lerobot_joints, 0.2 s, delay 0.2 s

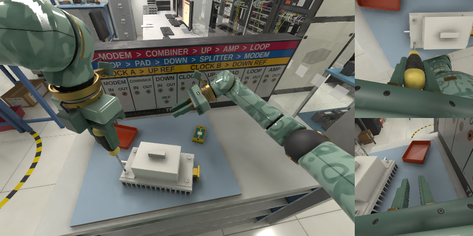R joints 65 26 -48 71 -96 89 86, 569 -53 128, -9 88 -46, 100 10 0, 20. L joints 132 36 -106 122 144 -96 80, 379 123 227, -1 0 -100, -49 -87 0, 29. Torso joints 302. Base. Head -7 44. Camera 162 -10 492, 71 -9 -70, -12 -99 0
{"right_j1.pos": 65.0, "right_j2.pos": 25.9, "right_j3.pos": -47.9, "right_j4.pos": 70.8, "right_j5.pos": -96.4, "right_j6.pos": 88.7, "right_j7.pos": 85.7, "right_grip.pos": 18, "left_j1.pos": 131.6, "left_j2.pos": 35.7, "left_j3.pos": -105.9, "left_j4.pos": 121.7, "left_j5.pos": 144.5, "left_j6.pos": -96.3, "left_j7.pos": 80.2, "left_grip.pos": 26, "t1.pos": 302.3, "forward.pos": 0.0, "left.pos": 0.0, "turn_left.pos": 0.0, "pan.pos": -7.1, "tilt.pos": 44.1}

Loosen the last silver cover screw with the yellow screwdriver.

{"right_j1.pos": 65.0, "right_j2.pos": 25.9, "right_j3.pos": -47.9, "right_j4.pos": 70.8, "right_j5.pos": -96.4, "right_j6.pos": 88.7, "right_j7.pos": 85.6, "right_grip.pos": 18, "left_j1.pos": 121.2, "left_j2.pos": 37.5, "left_j3.pos": -94.3, "left_j4.pos": 121.8, "left_j5.pos": 144.7, "left_j6.pos": -107.4, "left_j7.pos": 37.0, "left_grip.pos": 0, "t1.pos": 302.4, "forward.pos": 0.1, "left.pos": -0.1, "turn_left.pos": 0.0, "pan.pos": -7.1, "tilt.pos": 44.1}
